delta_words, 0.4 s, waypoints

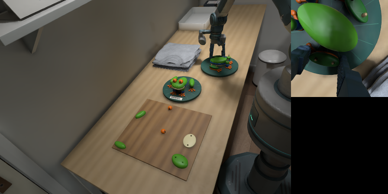R 322 700 1094, -8 100 0, -99 -8 15, 59. Base. Camera 748, -12 66 74, 98 18 0

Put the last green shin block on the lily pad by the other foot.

R down 9 tipaway 0 close 5 B500500500
